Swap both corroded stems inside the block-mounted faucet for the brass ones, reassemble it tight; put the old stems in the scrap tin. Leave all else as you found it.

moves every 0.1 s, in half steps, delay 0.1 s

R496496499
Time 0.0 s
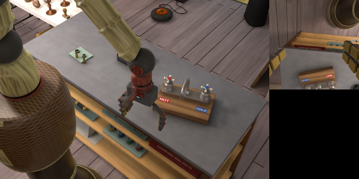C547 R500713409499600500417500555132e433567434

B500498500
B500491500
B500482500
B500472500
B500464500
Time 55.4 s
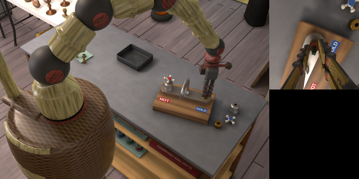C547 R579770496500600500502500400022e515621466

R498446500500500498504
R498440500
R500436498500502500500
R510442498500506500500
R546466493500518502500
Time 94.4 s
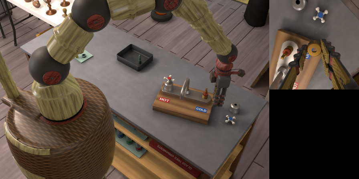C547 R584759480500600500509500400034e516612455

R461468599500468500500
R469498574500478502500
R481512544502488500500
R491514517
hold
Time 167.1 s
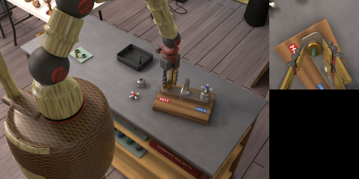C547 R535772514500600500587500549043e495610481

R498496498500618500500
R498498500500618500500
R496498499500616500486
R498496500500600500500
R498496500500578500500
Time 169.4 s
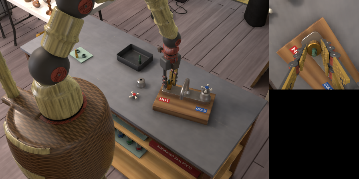C547 R535772514500600500570500572034e495610481

R498496500500382500500
R496496499500382500500
R496496499500382500500
R496496499500380500500
R496496499500380500500
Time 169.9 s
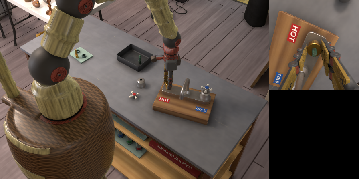C547 R535772514500600500474500596034e495610481

R496496499500382500500
R496496499500382500500
R496496499500382500500
R496496499500380500500
R496496499500380500500
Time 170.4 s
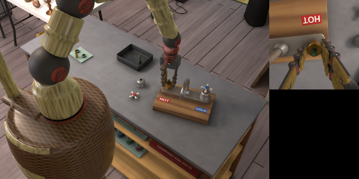C547 R535772514500600500403500526034e495610481

R496496497500382500500
R496496497500382500500
R496496497500382500500
R496496497500380500500
R496496497500380500500
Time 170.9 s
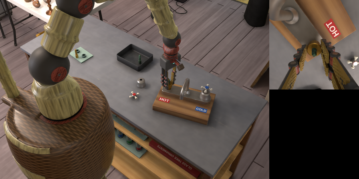C547 R535772514500600500429500430034e495610481

R496496497500380500500
R496496497500382500500
R496496497500384500510
R496496497500400500509
R498496498500422500500
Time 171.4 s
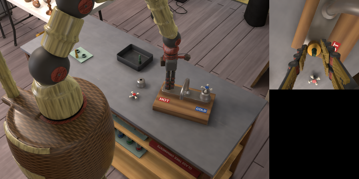C547 R535771514500600500524500403034e495610481

R498496498500454500500
hold
hold
R498498500
hold
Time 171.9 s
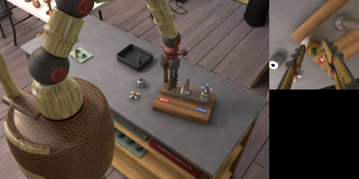C547 R535771514500600500550500413043e495610481

hold
R498496500
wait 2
R498496500500528500500
R498496500500558500500
R498496498500588500500
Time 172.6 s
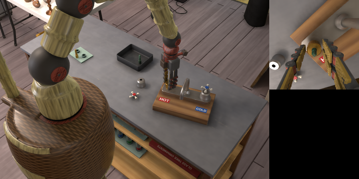C547 R535772514500600500544500410043e495610481

R498496498500606498500
R498496498500616498500
R498498500500618500500
R498498500502620500500
R498498500502620500500
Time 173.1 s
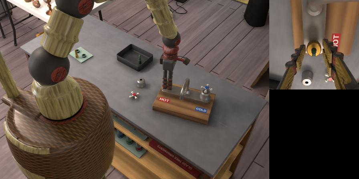C547 R535771514500600500457500410043e495610481

R498496498500620500500
R498496498500618500500
R498496500500618500500
R496496499500618500500
R498496500500618500500
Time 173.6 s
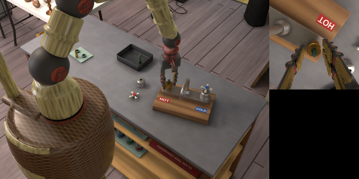C547 R535772514500600500400500503043e495610481

R498496498500618500500
R498496498502620500500
R498498498502620500500
R498498498500618500500
R498496500500618500500
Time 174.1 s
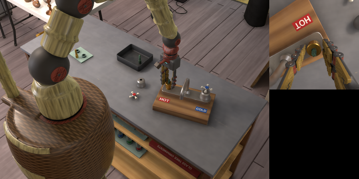C547 R535772514500600500452500588043e495610481

R498496500500618500500
R498496500502620500500
R496498497502620500500
R498496498500618500500
R498496498500618500500
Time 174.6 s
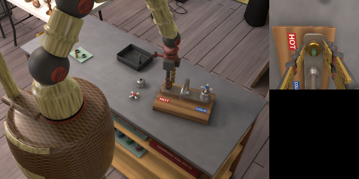C547 R535772514500600500552500586043e495610481

R498496500500618500500
R496496499502618500500
R498496500502618500500
R498496498500620500500
R498498498500616500486
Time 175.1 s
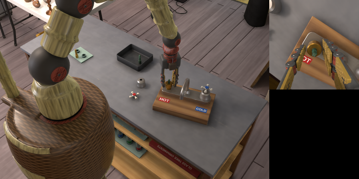C547 R535771514500600500600500499043e495610481

R498498500500600500500
R498496500500578500500
R498496500500546500500
hold
hold
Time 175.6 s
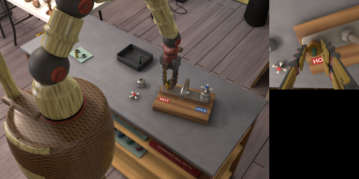C547 R535771514500600500577500436035e495610481

hold
R498496500500500500493
R498496500500500500504
hold
hold
R498496500500472500500
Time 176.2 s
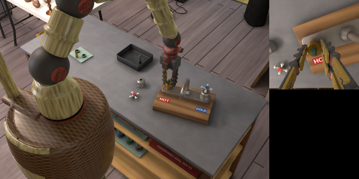C547 R535771514500600500577500436034e495610481

R498496500500442500500
R498496500500412500500
R498496500500394500500
R498496500500382500500
R498496500500380500500
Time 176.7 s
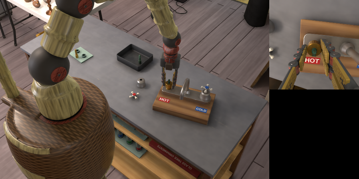C547 R535771514500600500600500496034e495610481

R498496500500382500500
R498496500500382500500
R496496499500382500500
R496496499500380500500
R496496499500380500500
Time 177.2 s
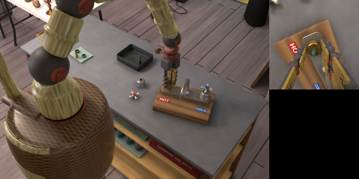C547 R535771514500600500562500578034e495610481

R496496499500380500500
R496496499500382500500
R496496499500382500500
R496496499500382500500
R496496499500380500500
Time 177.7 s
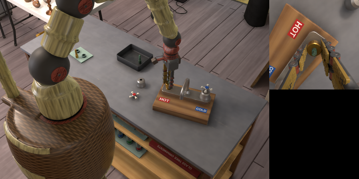C547 R535771514500600500454500589034e495610481

R496496499500380500500
R496496499500382500500
R496496497500382498500
R496496497500382498500
R496496497500380500500
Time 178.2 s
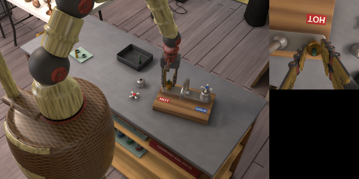C547 R535771514500600500400500505034e495610481

R496496497500380500500
R496496497500382498500
R496496497500382500500
R496496497500382500500
R496496497500380498500
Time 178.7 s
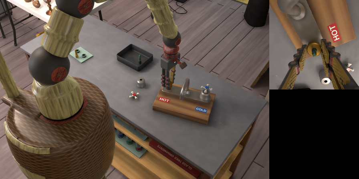C547 R535771514500600500437500423034e495610481

R496496497500380500500
R498496498500384500510
R498496498500400500509
R498496498500422500500
R498496498500454500500
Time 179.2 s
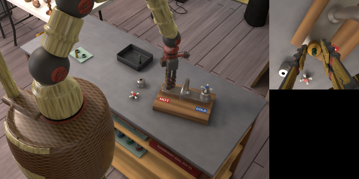C547 R535771514500600500537500407034e495610481

hold
R498498500
hold
hold
hold
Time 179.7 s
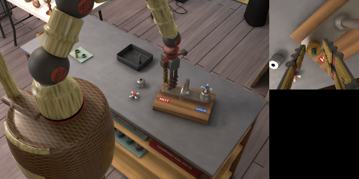C547 R535771514500600500549500413043e495610481

hold
R498496500500526500500
R498496500500552500500
R498496500500580498500
R498496498500596498500
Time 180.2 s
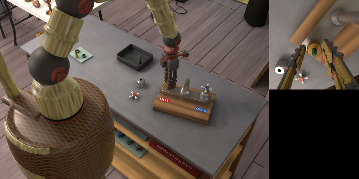C547 R535771514500600500520500402043e495610481

R498496498502604500500
R498496498502606500500
R498496498500606500500
R498496500500606500500
R498498500500606500500
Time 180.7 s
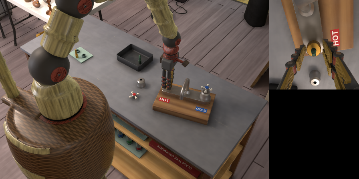C547 R535771514500600500434500425043e495610481

R498498500500606500500
R498496498500606500500
R498496500500606500500
R496496497500606500500
R498496500502606500500
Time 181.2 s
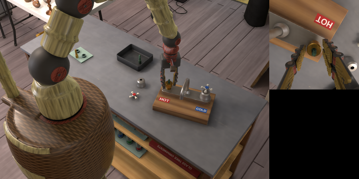C547 R535771514500600500400500499043e495610481

R498496500502606500500
R498498498500604500486
R498498498500590500500
R498496500500570500500
R498496500500540500500
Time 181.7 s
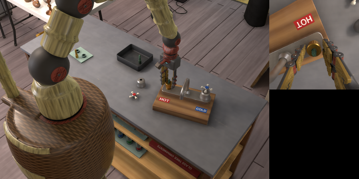C547 R535771514500600500438500579043e495610481

R498496498500516500500
hold
hold
hold
R496496499500500500493
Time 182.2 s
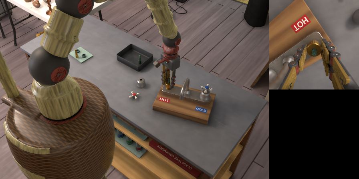C547 R535771514500600500444500583034e495610481

R496496499500500500504
hold
hold
R496496499500476500500
R496496499500452500500
R496496499500428500500
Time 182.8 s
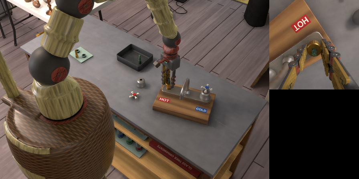C547 R535771514500600500440500580034e495610481

R496496499500412500500
R496496499500404500500
R496496499500402500500
R496496499500402500500
R496496499500402500500
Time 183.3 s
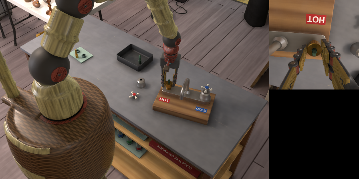C547 R535771514500600500401500511034e495610481

R496496499500402500500
R496496499500400500500
R496494499500394500500
R496494499500386500500
R496494497500380500500
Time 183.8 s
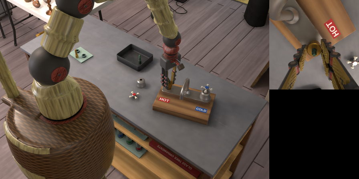C547 R535771514500600500429500430034e495610481

R496492497500380498500
R496492497500380498500
R496492497500382498500
R496492497500398498500
R498492500500420498500
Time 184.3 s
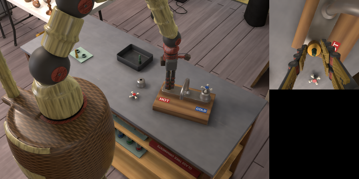C547 R535771514500600500514500401034e495610480

R498494500500454500500
R498496500
hold
hold
R498478498
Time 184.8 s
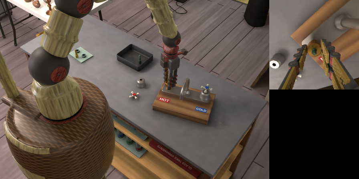C547 R535770514500600500549500413034e495609480

R498456498
R498438500
R492434497
R474440496498510500500
R449458490498522502500
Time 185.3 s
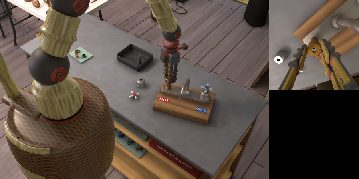C547 R534759514500600501549500413034e490599477

R419498488500542502500
R401536485500558500500
R401574483500570500500
R419592486500572500500
R443606488502568502500
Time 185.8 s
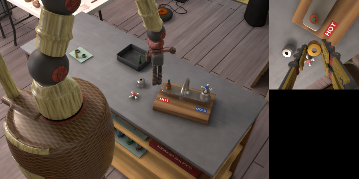C547 R514766511500600499505499400034e484602482

R463606492502560500500
R481588493502544500500
R491564495502526500500
R498538498502512498500
R499526496
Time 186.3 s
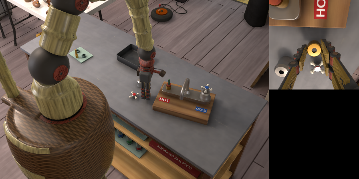C547 R507787510500600500468500405034e487617488

R500510500
hold
hold
R498500498
hold
R498500498500500500516
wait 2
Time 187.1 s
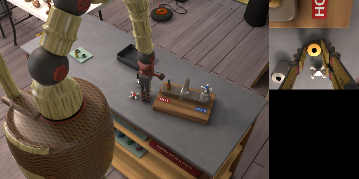C547 R507791510500600500466500406034e487620489

hold
hold
hold
hold
hold
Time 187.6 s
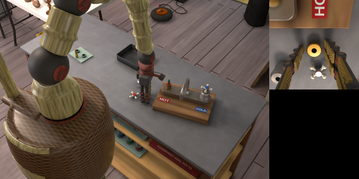C547 R507791510500600500466500406050e487620490

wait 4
R501496496
hold
R500498498
hold
hold
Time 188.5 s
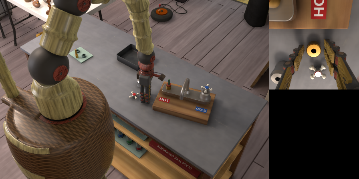C547 R507791510500600500466500406050e488620489

hold
R498478498
R500456498500500500488
R502432498500494500500
R506420499500488500500
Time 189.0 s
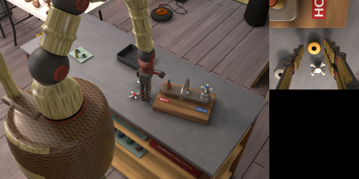C547 R507784510500600500467500406050e486614487

R522404501500474500500
R542394504498460502500
R565396510498448502500
R583408512498444502500
R595430516500448500500
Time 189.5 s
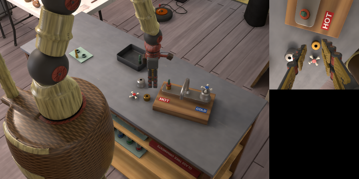C547 R519760512500600500502500400038e484597479

R597452514500456500500
R573484509500470500500
R546506505500482500500
R516514500
hold
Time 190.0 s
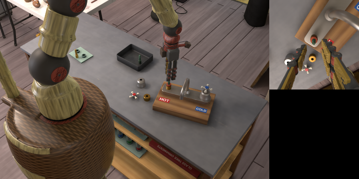C547 R535757514499600500526500403038e491599477

hold
hold
hold
hold
R498514500
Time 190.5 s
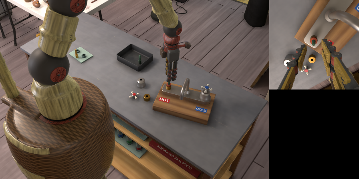C547 R535757514500600500526500403038e491599477

R498532502
R496550499
R498554500
R498546498
R498528498500500498479
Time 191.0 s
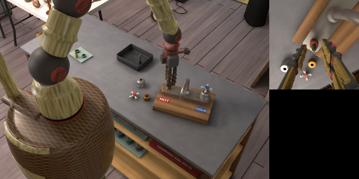C547 R535767514499600500526500403038e494606479

R498512498
R498502500
hold
hold
hold
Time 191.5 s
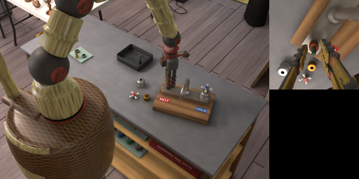C547 R535770514500600500526500403030e495609481

hold
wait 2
R498498498500500500494
hold
hold
R498482498
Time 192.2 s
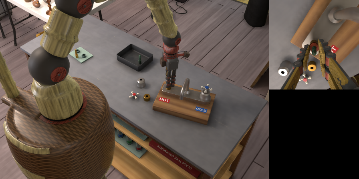C547 R535770514500600500526500403022e495609481

R498466498
R498452498
R498448498
R498446500
R494448501
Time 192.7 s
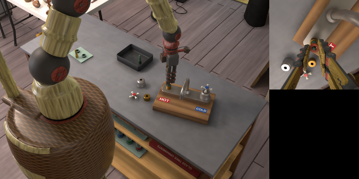C547 R535762514500600500526500403022e493604479

R474452514500508500500
R451466531500518502500
R430506548500532502500
R419548555500542502500
R427586546500548500500
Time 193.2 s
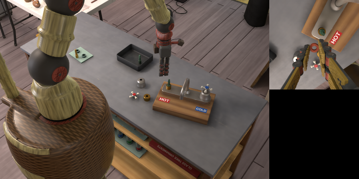C547 R523759523500600499506499400022e485600484

R446600537500550500500
R467610521502548500500
R480608509502542500500
R490590501504528499500
R496564497502516498500
